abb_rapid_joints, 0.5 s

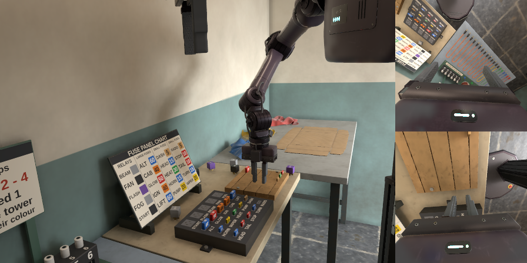R joints -4 69 -49 110 -43 -37 50, 234 -305 77, 0 0 -100, -79 61 0, 22. L joints 132 23 -121 95 -75 37 156, 498 115 516, 0 0 -100, 0 100 0, 110. Torso joints 927. Base. Camera 578 645 498, -14 -96 -24, -99 16 -5
T_ROB_R: MoveAbsJ [-4.1,68.5,-49.4,110.2,-43.3,-37.0,50.4], vmax, fine, tool0;
T_ROB_R: g_MoveTo 22.0;
T_ROB_L: MoveAbsJ [132.4,22.9,-120.7,94.8,-75.2,37.2,156.1], vmax, fine, tool0;
T_ROB_L: g_MoveTo 110.0;
Set_torso [927.4];
Set_base [0.0,0.0,0.0];

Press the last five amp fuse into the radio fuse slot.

T_ROB_R: MoveAbsJ [-18.0,82.4,-55.5,109.8,-17.9,-26.1,41.0], vmax, fine, tool0;
T_ROB_L: MoveAbsJ [132.3,22.8,-120.8,94.5,-75.2,37.3,156.0], vmax, fine, tool0;
Set_base [0.1,0.1,0.0];
